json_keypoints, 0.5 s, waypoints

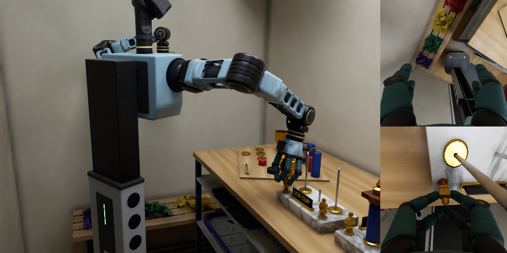R 189 -525 85, -29 8 -95, -48 -87 7, 15, tips 18 -14 128, 19 18 131, -19 5 130, -19 -5 130. L 369 241 343, 0 0 -100, 0 -100 0, 112, tips 19 66 131, 19 -66 131, -19 -66 131, -19 66 131. Base. Camera -836 -1069 534, 71 67 -23, 68 -73 -1
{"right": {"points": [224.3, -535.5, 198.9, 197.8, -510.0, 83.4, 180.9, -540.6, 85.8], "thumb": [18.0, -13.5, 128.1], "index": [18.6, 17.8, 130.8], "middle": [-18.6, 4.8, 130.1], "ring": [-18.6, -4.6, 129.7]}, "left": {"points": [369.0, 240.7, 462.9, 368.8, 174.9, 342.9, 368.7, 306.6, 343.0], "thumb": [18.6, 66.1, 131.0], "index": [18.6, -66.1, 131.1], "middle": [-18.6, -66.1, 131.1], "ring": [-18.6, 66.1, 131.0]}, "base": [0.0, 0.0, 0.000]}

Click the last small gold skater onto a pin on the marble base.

{"right": {"points": [223.4, -535.4, 199.5, 203.2, -499.9, 82.8, 174.6, -551.3, 87.1], "thumb": [18.1, -29.9, 130.4], "index": [18.6, 26.6, 131.0], "middle": [-18.6, 23.0, 130.7], "ring": [-18.6, -22.7, 130.3]}, "left": {"points": [368.7, 240.8, 462.7, 368.5, 174.9, 342.7, 368.4, 306.6, 342.6]}, "base": [-0.1, -0.1, 0.000]}
